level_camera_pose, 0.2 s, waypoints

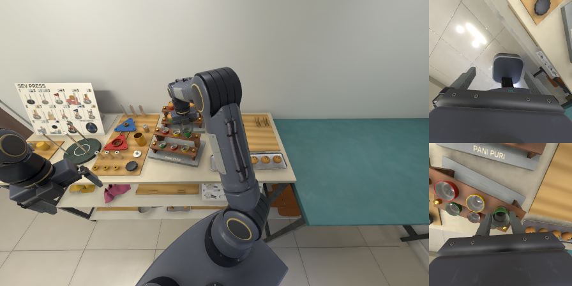R -139 544 536, 1 100 -1, 95 0 31, 40. L -405 438 163, 0 100 0, 75 0 66, 110. Base. Head -41 50. Camera 687, 0 77 64, 100 0 0
R465636384501600499595500531040 L399609291500600500575500566110 B500500500 E500500

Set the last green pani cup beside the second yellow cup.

R465640384501600499595500531036
